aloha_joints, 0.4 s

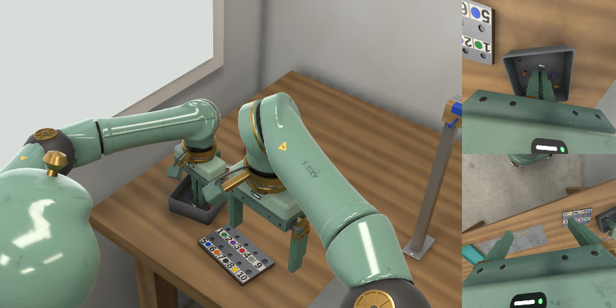R joints 133 11 -96 83 -98 115 -147, 475 -10 265, 0 0 -100, 0 100 0, 110. L joints 94 36 -84 59 117 -106 57, 637 320 22, 1 1 -100, 0 100 1, 4. Torso joints 250. Camera -6 -429 950, 54 55 -63, 72 -69 1
[1.640, 0.636, -1.473, 1.038, 2.048, -1.852, 0.987, 0.04, 2.325, 0.194, -1.679, 1.449, -1.703, 2.014, -2.566, 1.00, 0.250]

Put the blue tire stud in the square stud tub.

[1.644, 0.637, -1.473, 1.040, 2.053, -1.857, 0.990, 0.13, 2.325, 0.194, -1.679, 1.449, -1.703, 2.014, -2.566, 1.00, 0.250]
